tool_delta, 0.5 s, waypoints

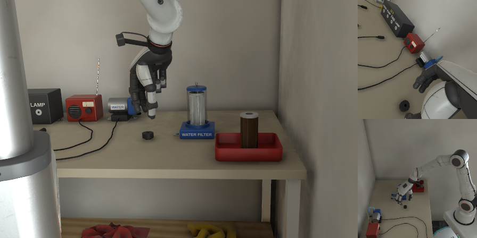R -104 239 1047, 1 100 0, -41 0 91, 66, tips 22 22 176, 34 110 178, 9 110 178, -14 57 94, -30 56 84. Camera 1131, -1 25 97, 100 4 0

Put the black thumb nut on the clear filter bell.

R501500532500500500501t500500500i500500500m500500500r500500500l500500500
